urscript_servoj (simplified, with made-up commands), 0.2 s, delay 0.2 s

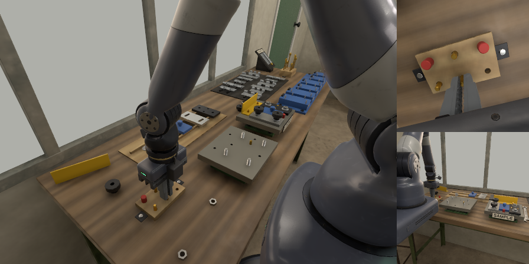R joints -17 48 106 1 26 17, 417 111 32, 0 1 -100, -2 -100 -1, 6. Torso joints 535. Base. Camera 157 352 438, 48 -69 -54, -81 -58 2
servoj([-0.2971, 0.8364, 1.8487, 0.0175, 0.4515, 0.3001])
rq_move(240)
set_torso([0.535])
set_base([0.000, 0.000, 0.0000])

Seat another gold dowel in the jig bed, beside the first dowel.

servoj([-0.1497, 0.6539, 1.9558, 0.0166, 0.5277, 0.1538])
rq_move(255)
